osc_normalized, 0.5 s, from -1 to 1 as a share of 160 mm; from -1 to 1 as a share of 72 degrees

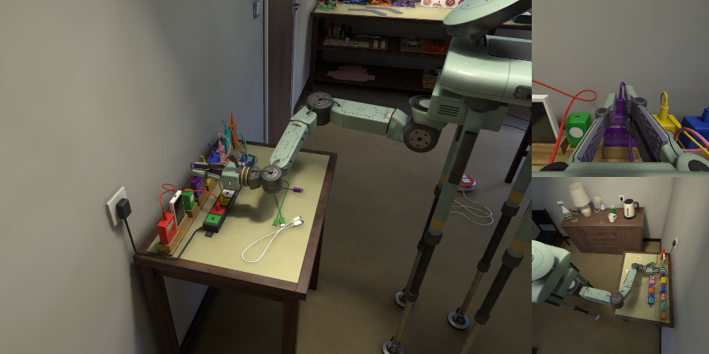R 856 409 131, 98 19 -4, 19 -98 0, 12. Base. Camera 200 1275 872, 35 -73 -58, -90 -43 0

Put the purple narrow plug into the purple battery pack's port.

[-0.013, -0.004, -0.011, 0.000, 0.000, 0.000, 0.63, 0.000, 0.000, 0.000]
